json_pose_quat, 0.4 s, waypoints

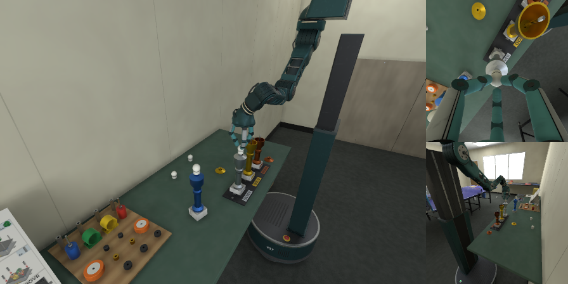R 161 540 277, 0 0 -100, -100 -7 0, 20, tips 0 -19 153, 14 8 152, -17 10 152. Base. Camera -158 1252 697, 48 -74 -47, -83 -55 1
{"arm": {"position": [0.161, 0.540, 0.277], "rotation": [0.001, 0.732, -0.681, -0.001], "gripper": 0.020, "thumb": [0.000, -0.019, 0.153], "index": [0.014, 0.008, 0.152], "middle": [-0.017, 0.010, 0.152]}, "base": [0.000, 0.000, 0.000]}

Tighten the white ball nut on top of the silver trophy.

{"arm": {"position": [0.163, 0.540, 0.276], "rotation": [0.001, 0.958, -0.287, 0.000], "gripper": 0.022, "index": [0.016, 0.009, 0.152], "middle": [-0.017, 0.009, 0.153]}}
